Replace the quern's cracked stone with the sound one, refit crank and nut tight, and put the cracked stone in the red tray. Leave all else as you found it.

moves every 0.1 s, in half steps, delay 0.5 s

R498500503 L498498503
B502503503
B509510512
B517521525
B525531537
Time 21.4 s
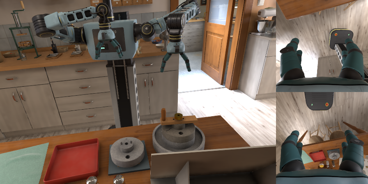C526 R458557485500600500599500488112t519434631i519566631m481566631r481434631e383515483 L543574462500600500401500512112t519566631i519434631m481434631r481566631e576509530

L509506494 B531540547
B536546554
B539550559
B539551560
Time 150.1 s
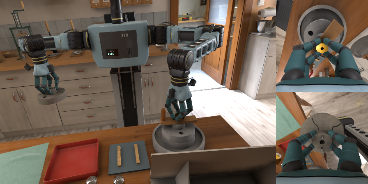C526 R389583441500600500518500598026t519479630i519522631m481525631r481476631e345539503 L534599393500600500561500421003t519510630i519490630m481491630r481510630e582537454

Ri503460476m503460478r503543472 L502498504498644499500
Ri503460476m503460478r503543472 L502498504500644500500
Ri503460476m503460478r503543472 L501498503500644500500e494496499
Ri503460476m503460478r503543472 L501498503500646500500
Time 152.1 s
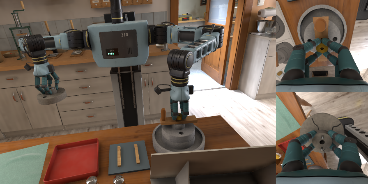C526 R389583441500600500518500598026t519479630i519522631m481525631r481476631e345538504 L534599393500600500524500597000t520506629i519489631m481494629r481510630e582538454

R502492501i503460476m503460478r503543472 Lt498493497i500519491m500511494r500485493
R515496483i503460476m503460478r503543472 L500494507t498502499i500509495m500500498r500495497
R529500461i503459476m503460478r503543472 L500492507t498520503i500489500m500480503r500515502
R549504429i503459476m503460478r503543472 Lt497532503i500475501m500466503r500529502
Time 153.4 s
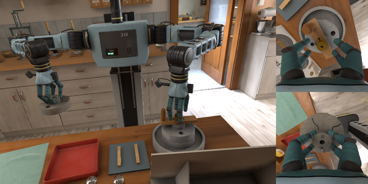C526 R402587420500600501518499598026t519479630i519522631m481525631r481476631e350534476 L533594393500600500545500589060t518538631i519462631m481459631r481538631e582536454

R572552396i503460476m503460478r503543472e610526422 L566480636502474501500
R559566414i503460476m503460478r503543472e599532439 L563490636503474499500
R537568445i503460476m503460478r503543472 L561494632504476500500
R517554473i503459476m503460478r503543472 L556498625504478500500
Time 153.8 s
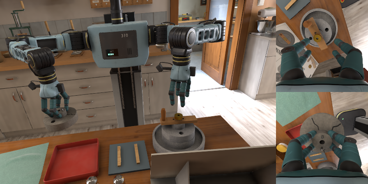C526 R418592396500600502518498598026t519479630i519522631m481525631r481476631e368533450 L538579402500600499540501592060t518538631i519462631m481461631r481538631e589531464

R504530493i503460476m503460478r503543472 L544498603504482500500
R497510501i503460476m503460478r503543472 L532498577503486499500
Ri503459476m503460478r503543472 L518498547
Ri503459476m503460478r503543472 L508500521
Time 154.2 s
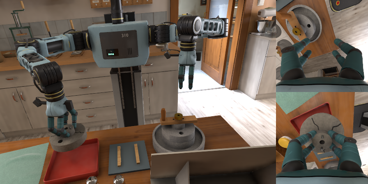C526 R429602378500600502518498598026t519479630i519522631m481525631r481476631e385538438 L549575424500600498527502596060t518538631i519462631m481462631r481538631e599534486

Ri503459476m503460478r503543472
Ri503460476m503460478r503543472
Ri503460476m503460478r503543472
Ri503459476m503460478r503543472
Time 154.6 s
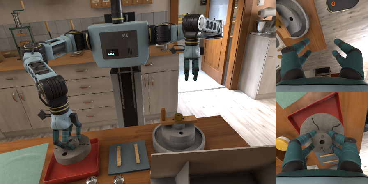C526 R431609376500600500518500598026t519479630i519522631m481525631r481476631e387540438 L556575440500600499517501599060t518538631i519462631m481462631r481538631e601538502

Ri503459476m503460478r503543472
Ri503459476m503460478r503543472
R498490503i503459476m503460478r503543472 L498498503
Ri503459476m503460478r503543472
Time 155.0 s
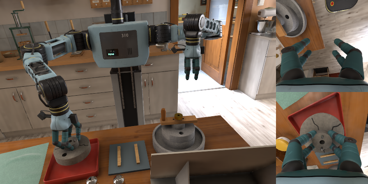C526 R431609376500600500518500598026t519479630i519522631m481525631r481476631e387541438 L557575441500600500516500599060t518538631i519462631m481462631r481538631e601538502

Ri503459476m503460478r503543472
Ri503459476m503460478r503543472
Ri503459476m503460478r503543472
Ri503459476m503460478r503543472
Ri503459476m503460478r503543472
R499500502i503459476m503460478r503543472
R497518498i503459476m503460478r503543472
R496534495i503459476m503460478r503543472
R496544495i503459476m503460478r503543472
R497540498i503459476m503460478r503543472
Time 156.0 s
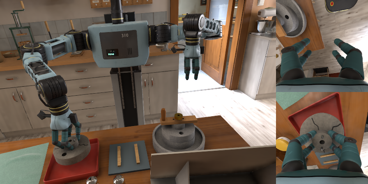C526 R430609376500600500518500598026t519479630i519522631m481525631r481476631e387540438 L557575441500600500516500599060t518538631i519462631m481462631r481538631e601538502

R496528502i503459476m503460478r503543472
R498516503i503459476m503460478r503543472
R500510504i503459476m503460478r503543472
R501506503i503459476m503460478r503543472
